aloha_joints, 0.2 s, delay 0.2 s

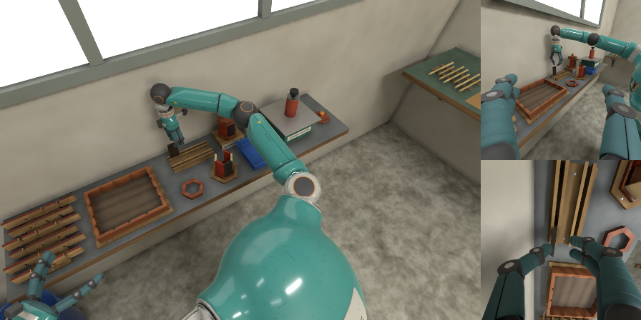R joints 130 52 -81 57 -77 99 44, 651 -183 127, -1 1 -100, -99 15 1, 26, tips 0 -22 145, 12 21 147, -12 21 146. L joints 34 57 50 109 -48 84 -128, 421 334 250, 34 -94 -7, -94 -34 -4, 126, tips 0 75 145, 12 -74 147, -12 -74 147. Torso joints 327. Base. Camera -31 224 937, 39 -48 -78, -78 -63 0
[0.592, 0.997, 0.872, 1.901, -0.844, 1.471, -2.242, 1.00, 0.000, 0.075, 0.145, 0.012, -0.074, 0.147, -0.012, -0.074, 0.147, 2.270, 0.903, -1.418, 1.003, -1.350, 1.723, 0.765, 0.20, 0.000, -0.022, 0.145, 0.012, 0.021, 0.147, -0.012, 0.021, 0.146, 0.327, 0.000, 0.000, 0.000]

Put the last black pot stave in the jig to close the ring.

[0.592, 0.996, 0.872, 1.901, -0.844, 1.471, -2.243, 1.00, 0.000, 0.075, 0.145, 0.012, -0.074, 0.147, -0.012, -0.074, 0.147, 2.278, 0.839, -1.433, 0.899, -1.365, 1.712, 0.911, 0.21, 0.000, -0.022, 0.145, 0.012, 0.021, 0.147, -0.012, 0.022, 0.146, 0.327, 0.000, 0.000, 0.000]
